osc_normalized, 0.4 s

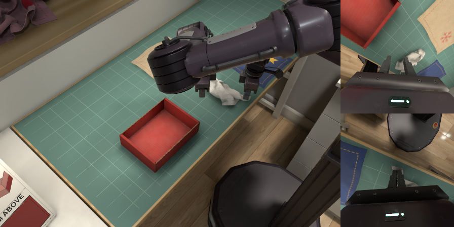R 293 -61 16, -1 3 -100, -50 86 3, 2. L 389 117 125, 4 -21 -98, 64 -75 19, 35. Base. Camera -25 783 979, 39 -47 -79, -74 -67 3

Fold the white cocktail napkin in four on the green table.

[-0.015, 0.001, 0.039, -0.028, -0.006, 0.011, 0.35, 0.000, 0.000, 0.000, 0.000, 0.000, 0.000, 0.36, 0.000, 0.000, 0.000]
